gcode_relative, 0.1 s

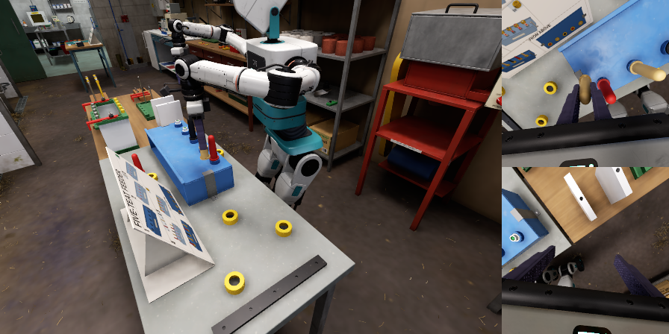R 400 -439 275, 0 0 -100, -50 -87 0, 128. L 444 240 220, -1 0 -100, -16 -99 0, 22. Base. Camera 529 1015 643, -26 -78 -57, -94 34 -4

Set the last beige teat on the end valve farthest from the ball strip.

T2 G91 G1 X16.7 Y-19.2 Z4.4 A0.3 B-0.2 C-1.0 S19.8
